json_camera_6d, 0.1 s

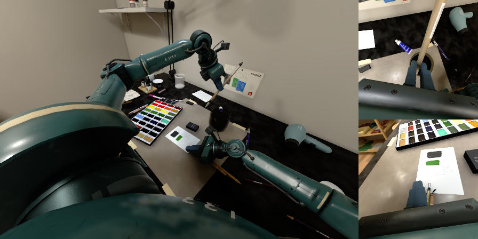R 44 134 544, -75 15 64, 46 -59 67, 0. L 180 -145 533, 53 53 66, 26 64 -73, 10. Base. Head 46 41. Camera 476, 0 -75 -66
{"right": {"position": [0.044, 0.134, 0.544], "rotation": [-0.478, -0.794, -0.374, 0.455, -0.589, 0.668], "gripper": 0.000}, "left": {"position": [0.180, -0.145, 0.533], "rotation": [0.807, -0.558, -0.195, 0.264, 0.636, -0.725], "gripper": 0.010}, "base": [0.000, 0.000, 0.000], "head": [0.800, 0.722]}

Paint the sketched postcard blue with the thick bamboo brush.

{"right": {"position": [0.045, 0.136, 0.545], "rotation": [-0.484, -0.794, -0.369, 0.455, -0.588, 0.669], "gripper": 0.000}, "left": {"position": [0.118, -0.154, 0.539], "rotation": [0.809, -0.556, -0.193, 0.263, 0.634, -0.727], "gripper": 0.000}, "base": [0.000, 0.000, 0.000], "head": [0.799, 0.722]}
